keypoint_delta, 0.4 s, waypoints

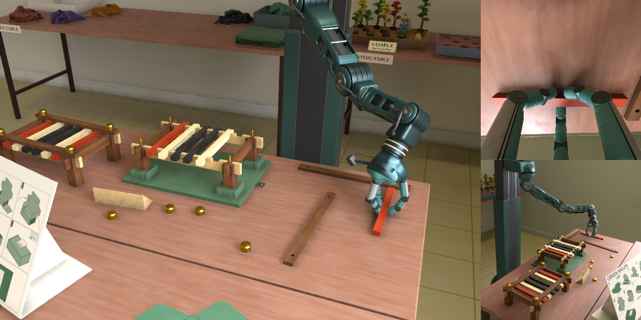R 365 706 1056, 0 100 0, 81 0 59, 20, tips 0 -16 150, 13 8 150, -20 12 153. Base. Camera 1466, 0 47 88, 100 0 0

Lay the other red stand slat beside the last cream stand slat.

R500403499512499509488499492t500503499i494496497m514492494
